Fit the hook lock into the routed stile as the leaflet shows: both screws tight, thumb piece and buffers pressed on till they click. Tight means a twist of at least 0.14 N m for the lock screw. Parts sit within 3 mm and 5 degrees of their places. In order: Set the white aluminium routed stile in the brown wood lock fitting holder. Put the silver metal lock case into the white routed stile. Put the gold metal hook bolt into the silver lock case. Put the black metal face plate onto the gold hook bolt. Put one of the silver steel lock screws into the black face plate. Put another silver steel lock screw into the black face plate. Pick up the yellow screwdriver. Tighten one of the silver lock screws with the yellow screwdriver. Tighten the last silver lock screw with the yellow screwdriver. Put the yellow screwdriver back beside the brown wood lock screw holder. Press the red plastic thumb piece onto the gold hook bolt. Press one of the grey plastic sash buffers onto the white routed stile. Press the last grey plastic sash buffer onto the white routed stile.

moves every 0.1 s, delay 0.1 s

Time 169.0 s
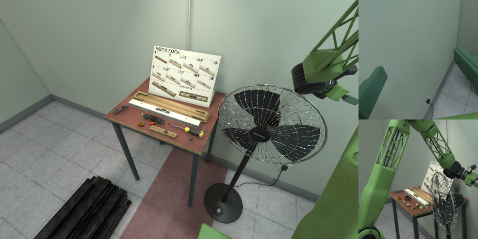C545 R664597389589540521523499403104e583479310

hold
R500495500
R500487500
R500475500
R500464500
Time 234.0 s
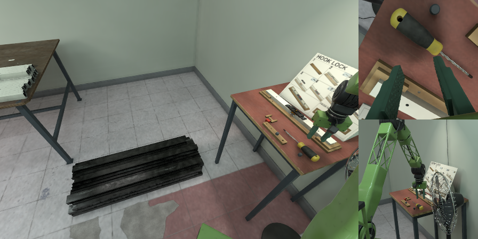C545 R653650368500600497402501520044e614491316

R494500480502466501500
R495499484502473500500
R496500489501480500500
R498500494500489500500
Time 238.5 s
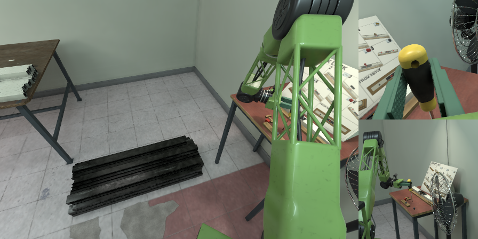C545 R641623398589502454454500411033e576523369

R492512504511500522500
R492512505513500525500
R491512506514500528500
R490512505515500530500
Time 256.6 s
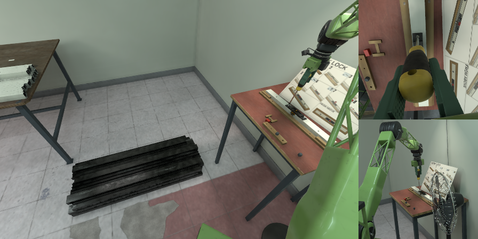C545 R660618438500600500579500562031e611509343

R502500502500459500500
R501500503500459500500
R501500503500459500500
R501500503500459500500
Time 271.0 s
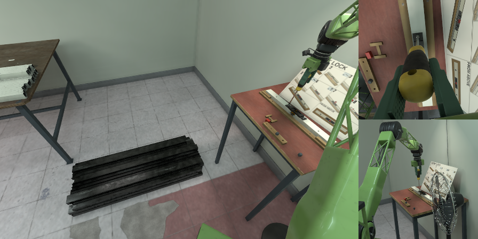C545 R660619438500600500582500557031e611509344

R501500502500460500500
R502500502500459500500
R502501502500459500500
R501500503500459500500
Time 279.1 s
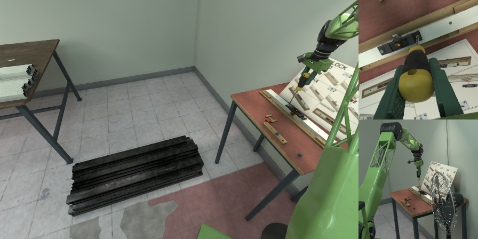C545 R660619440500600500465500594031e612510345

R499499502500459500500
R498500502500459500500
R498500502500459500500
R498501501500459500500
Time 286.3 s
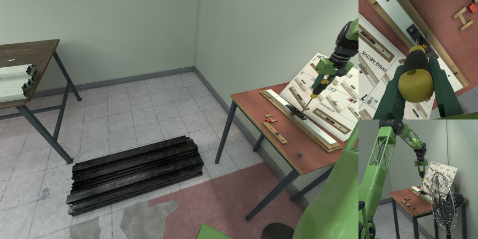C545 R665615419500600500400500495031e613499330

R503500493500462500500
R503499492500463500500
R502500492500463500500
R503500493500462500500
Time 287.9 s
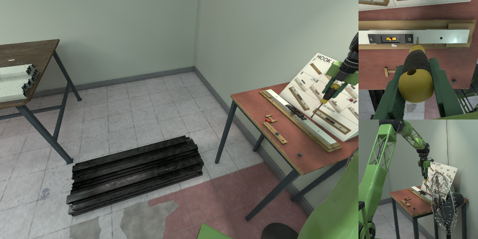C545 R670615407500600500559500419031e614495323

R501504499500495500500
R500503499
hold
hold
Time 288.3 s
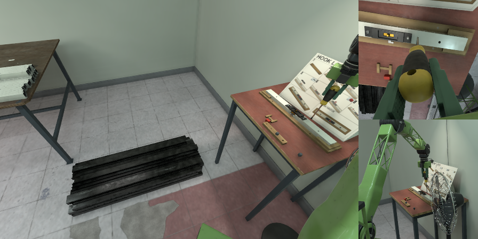C545 R670617406500600500567500426031e615495324

hold
R497500504
R493501509
R490501513500499500500
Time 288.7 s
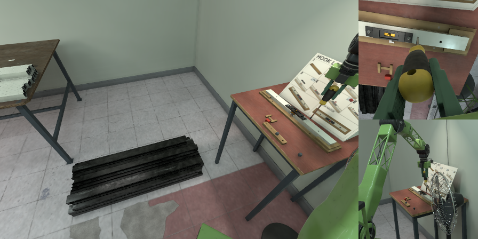C545 R669617408500600500567500426031e614496325

R489501513
R492502508
R497503503
R500503500
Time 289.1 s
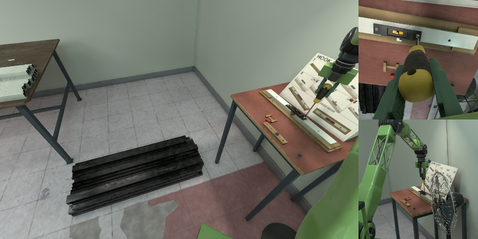C545 R666618411500600500568500426031e613497327

R500504500
R500504499
R500503499
R500503499
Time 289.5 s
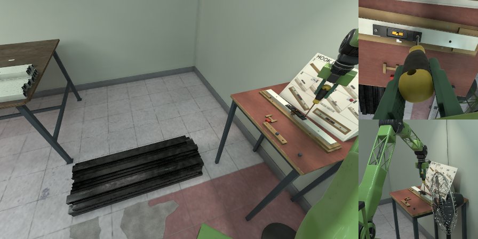C545 R666619411500600500568500426031e613497327

hold
hold
hold
R499503501500517500500
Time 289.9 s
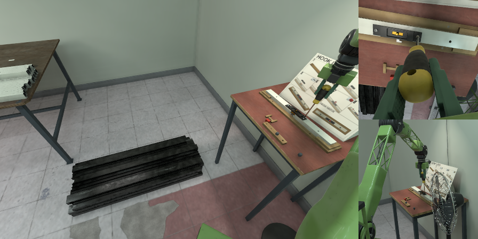C545 R666619411500600500568500426031e613497327

R499503502500534500500
R499503503500540501500
R500503503500541501500
R499503503500541500500
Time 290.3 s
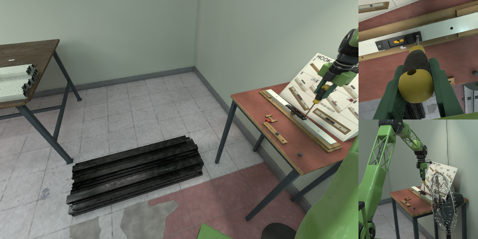C545 R666620412500600501519501402031e613497328

R500503503500541500500
R500502503500541500500
R501502503500541501500
R501502503500541500500
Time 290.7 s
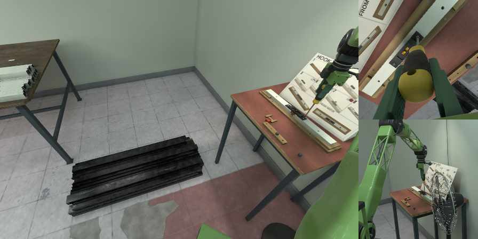C545 R666620413500600500466500406031e613498328

R502502503500541501500
R502502503500541501500
R502502502500541500500
R502502502500540500500
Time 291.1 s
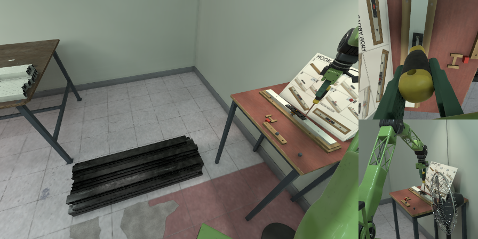C545 R666620414500600500418500442031e613499329

R503502501500540500500
R503502501500541501500
R503502501501541500500
R503502500500541500500
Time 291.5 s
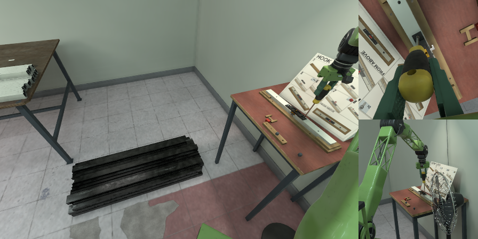C545 R668620415500600500400500506031e614499330

R503502500500541500500
R503502499501541500500
R502502499501541500500
R502502499500541500500
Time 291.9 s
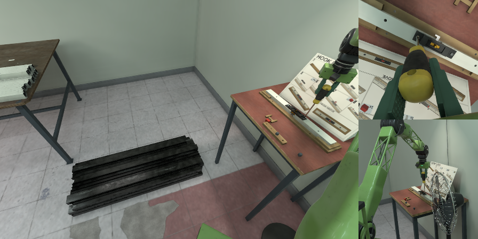C545 R669620414500600500417500556031e615500330

R502502499500541500500
R502502498501541500500
R501502497501541500500
R501502498500541500500
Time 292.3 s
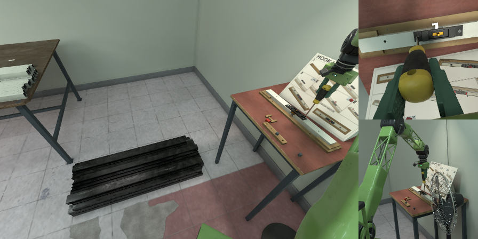C545 R669620413500600500472500596031e615499329

R500502498500541500500
R500502498500541500500
R499502497500541500500
R499502498500541500500
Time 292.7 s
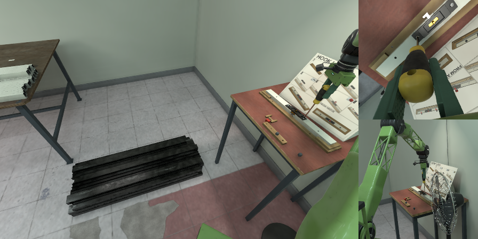C545 R669620412500600500532500595031e615499328

R499502498500540500500
R498502498500540500500
R498502498500541500500
R498502499500541500500
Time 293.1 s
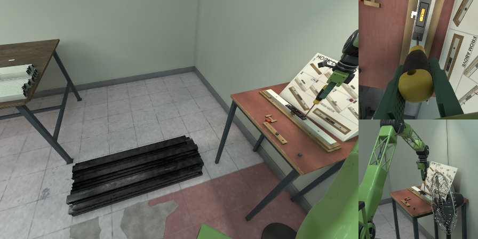C545 R669620411500600500580500560031e615498327

R497502499500541500500
R497502500500541499500
R497502500499541500500
R497502501500541500500
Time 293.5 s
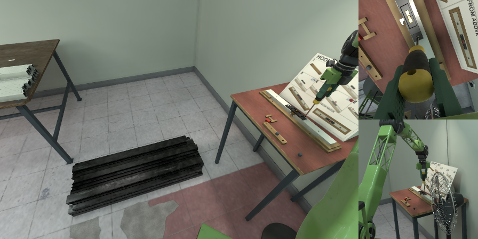C545 R668620411500600500599500510031e614497327

R497502500500536500500
R499502500500520500500
R500502500
R500502500500501500500
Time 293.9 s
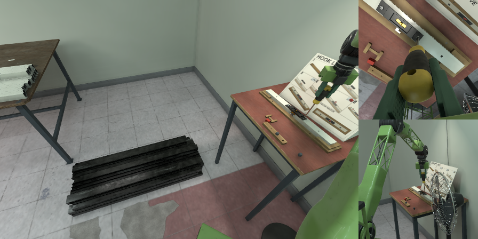C545 R667620411500600501595500470031e614497327

hold
hold
R501501500500496500500
R501500500500492500500
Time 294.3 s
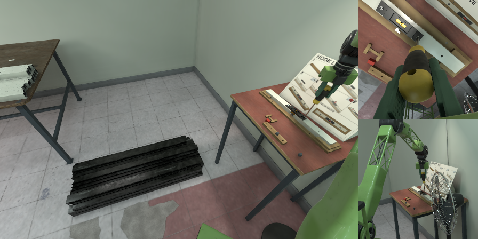C545 R667620411500600501596500472031e614497327

R501497500500492500500
R501495500500492500500
R501496500500481500500
R502499500500468500500
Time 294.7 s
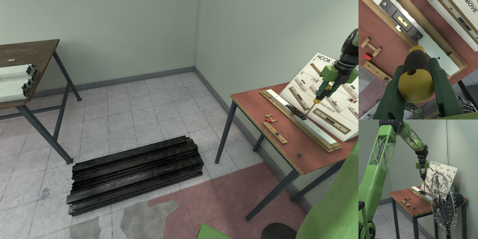C545 R667619411500600501599500484031e614497327

R503500500500461500500
R503500500500460500500
R502500501500461500500
R502500502500460500500
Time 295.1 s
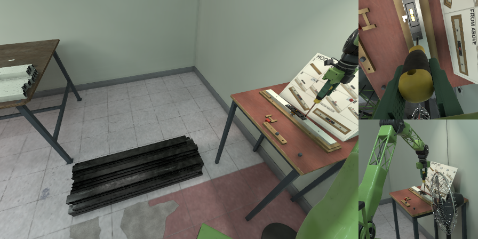C545 R668619411500600500591500541031e614497327

R502499502500459500500
R503499502500459500500
R502500503500459500500
R501500503500459500500
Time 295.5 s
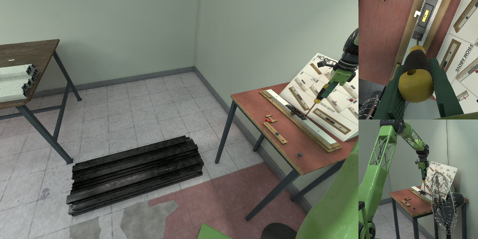C545 R669618412500600500544500590031e615498328

R501500503500459500500
R501500502500459500500
R500501503500459500500
R499500503500459500500
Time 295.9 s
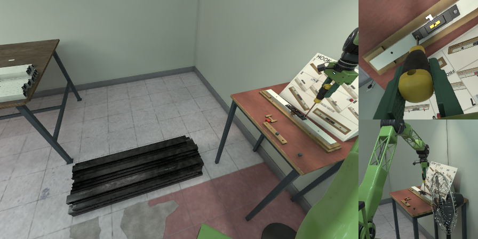C545 R670619413500600500492500600031e615499328

R499500503500459500500
R499500502500459500500
R498500502500459500500
R498499502500459500500
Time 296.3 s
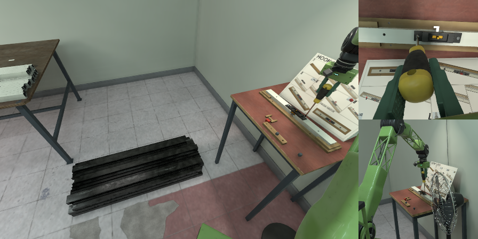C545 R669619414500600500430500571031e615499329

R498499502500459500500
R497500502500459500500
R497500501500458500500
R497500500500458500500
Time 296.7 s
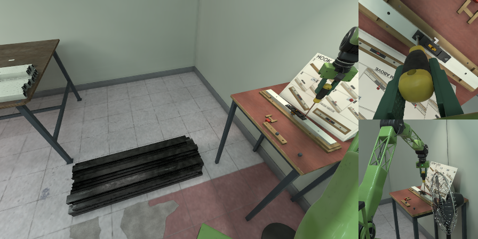C545 R668619415500600500403500524031e614499329

R497499500500459500500
R497500500500459500500
R497500499500459500500
R497500498500459500500
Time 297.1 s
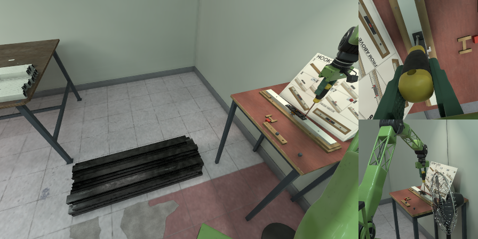C545 R667619415500600500410500456031e613499329

R497500498500459500500
R498500498500459500500
R499500498500459500500
R499501497500459500500
